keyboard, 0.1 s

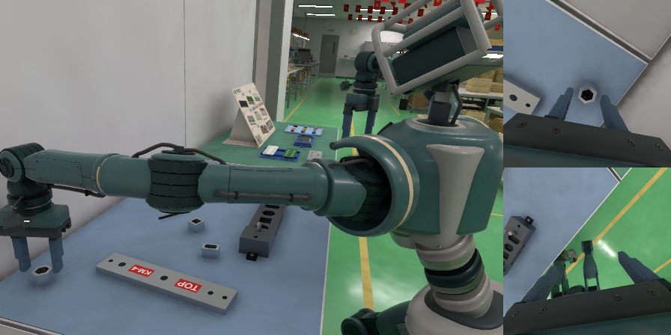R 335 231 1031, 0 100 0, 76 0 65, 110. L -386 420 573, 0 100 -1, -100 0 -2, 51. Base. Camera 458, 2 33 94, 100 -5 0

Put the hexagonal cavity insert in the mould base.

L> f2 x40
